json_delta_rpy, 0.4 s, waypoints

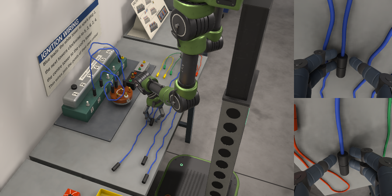R 250 -478 10, 1 -18 -98, 98 -21 5, 20, tips 0 -19 145, 12 18 146, -12 17 146. L 282 63 10, 3 17 -98, -99 -11 -5, 20, tips 0 19 145, 12 -18 147, -12 -17 147. Base. Camera -192 1327 1420, 27 -68 -68, -93 -37 0

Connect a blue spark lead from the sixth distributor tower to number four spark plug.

{"right": {"position": {"x": 0.5, "y": -0.4, "z": -1.5}, "rotation": {"roll": 0.0, "pitch": -0.2, "yaw": 0.0}, "grip": 0.11, "thumb": {"thumb_x": 0.0, "thumb_y": 1.0, "thumb_z": 0.2}, "index": {"index_x": 0.0, "index_y": -6.2, "index_z": 0.0}, "middle": {"middle_x": 0.0, "middle_y": -2.9, "middle_z": 0.2}}, "left": {"position": {"x": -0.3, "y": 0.1, "z": -1.4}, "rotation": {"roll": 0.1, "pitch": 0.0, "yaw": -0.1}, "grip": 0.10, "thumb": {"thumb_x": 0.0, "thumb_y": -3.8, "thumb_z": 0.1}, "index": {"index_x": 0.0, "index_y": 4.9, "index_z": 0.1}, "middle": {"middle_x": 0.0, "middle_y": -0.4, "middle_z": -0.5}}, "base": {"forward": -0.1, "left": -0.1, "turn_left": 0.0}}
